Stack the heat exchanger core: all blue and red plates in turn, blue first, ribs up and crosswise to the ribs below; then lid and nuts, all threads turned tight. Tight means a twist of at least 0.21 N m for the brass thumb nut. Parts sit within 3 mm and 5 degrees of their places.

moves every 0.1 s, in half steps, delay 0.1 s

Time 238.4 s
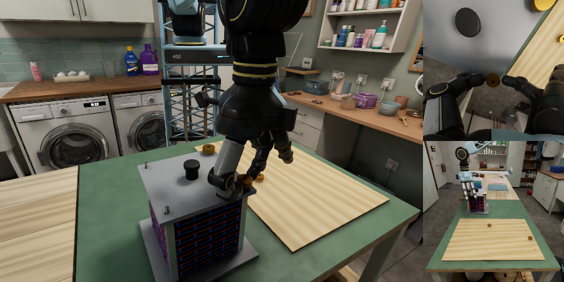C526 R515560328500600500556500583033t500470658i530623659m500527660r470621660e467442422

R500500500500478500500i500503497
hold
hold
Rt500502500i500502498m500499500r500503497
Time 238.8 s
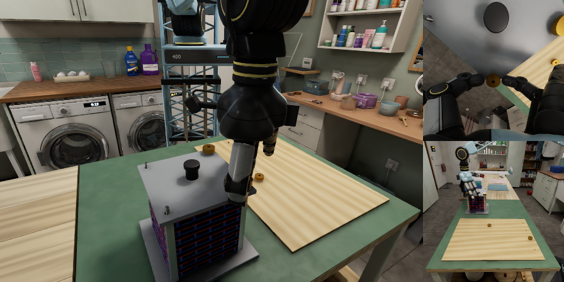C526 R515560328500600500532500595033t500470658i530622659m500527660r470622660e465443422

Rt500505500m500496500
Rt500505500m500495500
Rt500504500i500503497m500495500
Rt500503500m500495500
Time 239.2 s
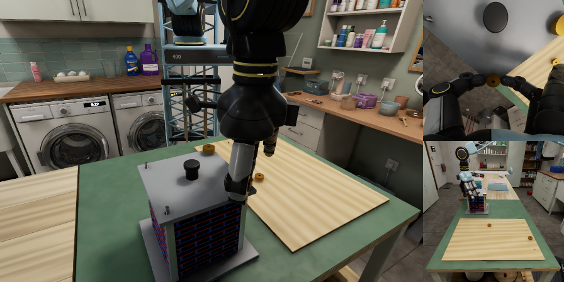C526 R515560328500600500533500594025t500475658i530621660m500522660r470621661e465443422

Rt500499499m500499499
Rt500501498i500502498m500496498r500502498
Rt500503497i500498502m500492496r500498501
R500500500500502500500t500505498i500494505m500491496r500494504
R500500500500524500500t500506498i500492506m500490496r500494505
R500500500500554500500i500492506r500496503
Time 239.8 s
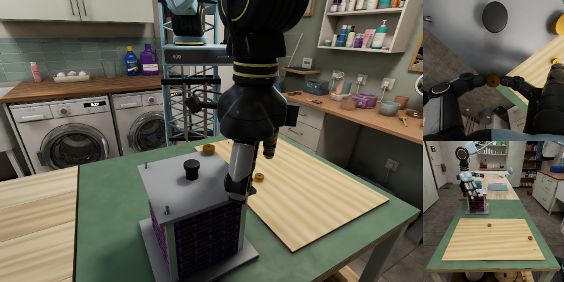C526 R515560328500600500533500594022t500475657i530618663m500521659r470614666e465443422

R500500500500576500500i500494504r500498501
R500500500500586500500i500494504r500498501
R500500500500588500500i500495503r500497502
R500498500500588500500i500495503r500495503
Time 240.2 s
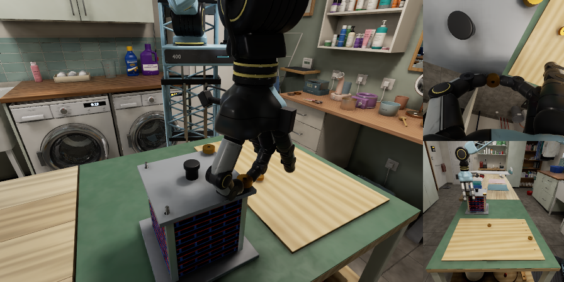C526 R515560328500600500576500565021t500476657i530609669m500520659r470609669e470440422

R500500500500588500500
R500500500500588500500i500496502
R500498500502590501500i500496502r500497502
R498500499502592501500e525494504
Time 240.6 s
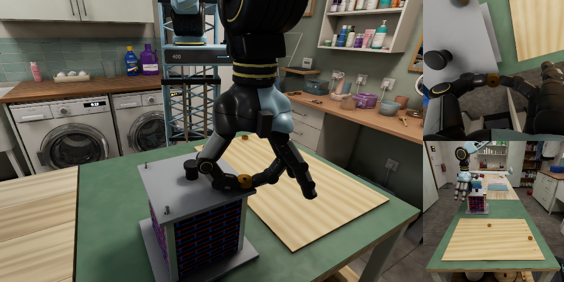C526 R515560328500600500600500504021t500476657i530604672m500520659r470604672e476437423

R498500499500592500500i500496502
R498498499500592500500r500500499
R498500499502590501500
R498500499500590503500i500497501r500499500
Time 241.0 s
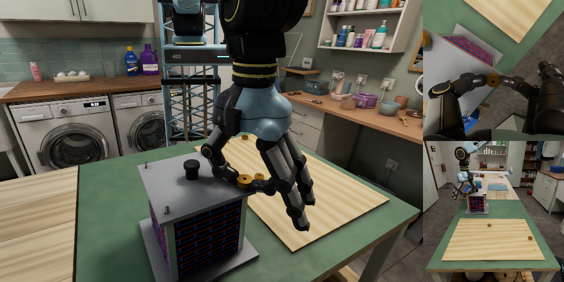C526 R515560328501600500579500439021t500476657i530600674m500520660r470602674e482436424

R497500500499592502500r500495502
R499500502500592500500
R497498500500592500500i500498501r500495502
R497500500500592500500r500496502
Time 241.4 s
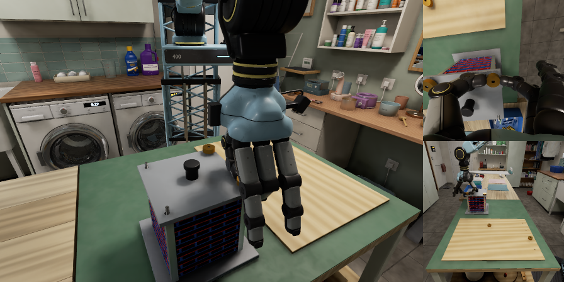C526 R515560328500600500521500402022t500476657i530596676m500520660r470598675e489434426

R497500500500588500500
R497500500500560500500
R500498500500524500500
hold
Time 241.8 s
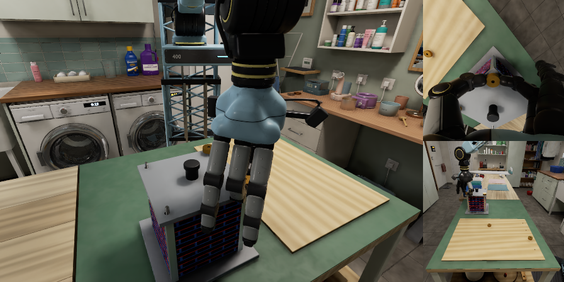C526 R515560328501600500465500407021t500476657i530595676m500520659r470595676e495434427

hold
R499500502500494500500t500503499m500494498
R499500502500486500500t500501500m500499500
R497500500500472500500t500499500m500501500
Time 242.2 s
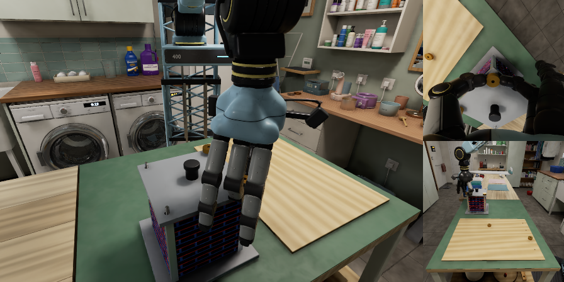C526 R515560328500600500461500408022t500475658i530595676m500520660r470594677e496434427

R498500499500454500500
R500500500500432500500t500499500
R500500500500414500500t500499500m500501500
R500500500500408500500t500496500m500504500
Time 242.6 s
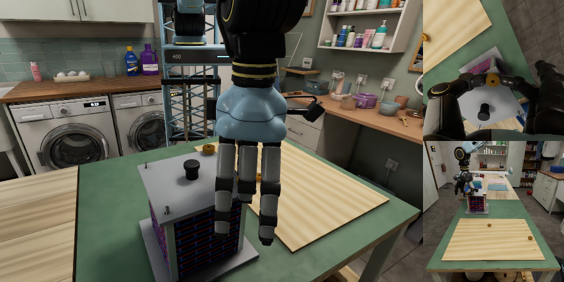C526 R515560328500600500487500401025t500474658i530595676m500522660r470594677e492434426

R502500501500408500500t500495499m500504499
R502500501501406498500t500497500i500504498m500504500r500504498
R502498501501406498500t500499500i500516491m500502500r500516491
R500500500500408500500t500501500i500517491r500523487
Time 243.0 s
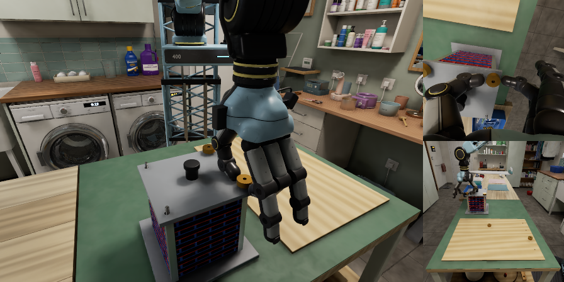C526 R515560328500600500561500421033t500470657i530595676m500526660r470595676e485435425

R500500500500410500500i500516490r500520488e462512494
R502500501500410500500i500514490r500514490
R497500500501410498500i500510492r500507494
R500500503501410498500i500508493r500505495
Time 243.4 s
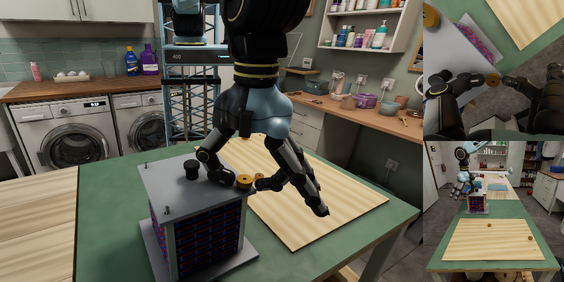C526 R515560328499600500598501478033t500471657i530616664m500527660r470619662e478437424

R502500501498412499500r500504496
R500500500498412499500i500505496r500505496
R499500502500412500500i500503497
R499500502500412500500i500504496r500504496
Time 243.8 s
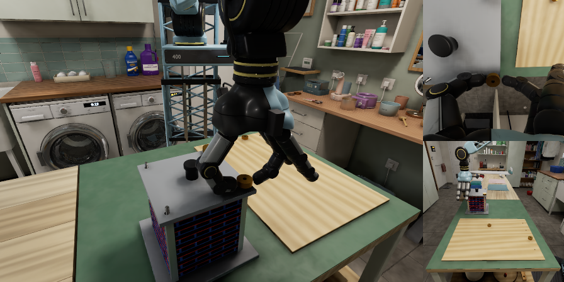C526 R515560328500600500589500545033t500471657i530621661m500527660r470621660e472439423

R500500500501410498500i500502498r500501499
R500500500501412498500
R500500500500442500500
R500500500500478500500
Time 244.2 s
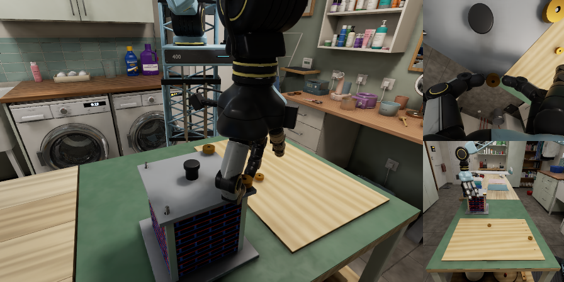C526 R515560329500600501541499591033t500471657i530625657m500527660r470625657e466443422

hold
hold
Rt500501500m500499500
Rt500504500m500496500
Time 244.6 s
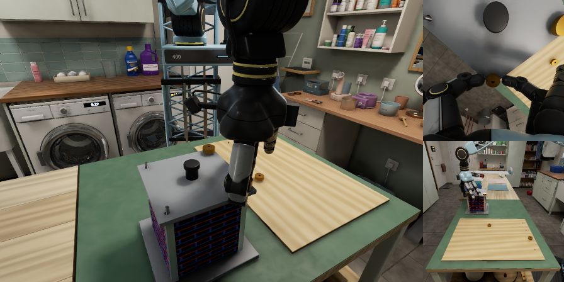C526 R515560328500600501532499595033t500471657i530625657m500527660r470625657e465443421

Rt500505500m500495500
hold
Rt500500501m500495500
Rt500498500m500500501
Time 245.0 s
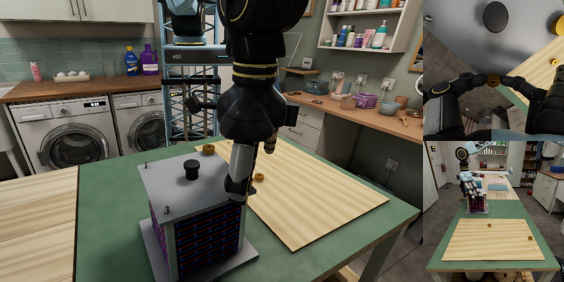C526 R515560328500600501532499595026t500474657i530625657m500523660r470625657e465443421

Rt500500499i500498502m500497499r500498501
Rt500504498i500493506m500494497r500494505
R500500500500502500500t500505497i500493506m500491495r500493506
R500500500500526500500t500505498i500492506m500492496r500492506
R500498500499556502500t500506498i500492506m500491496r500492506
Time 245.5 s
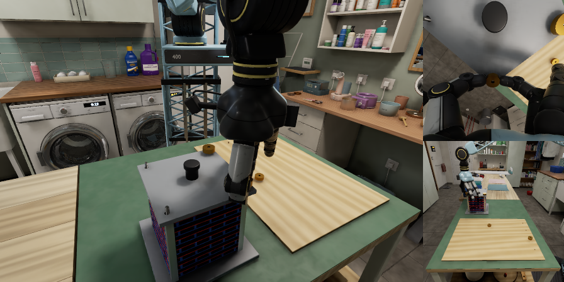C526 R515560329500600501535499594022t500475657i530619662m500520659r470619662e465443421

R500498500499576502500i500492506m500491497r500492506
R500498500500584500500i500492505r500492505
R500498500500586500500i500492505r500492505e519488504
R500498500500588500500i500492505r500492505
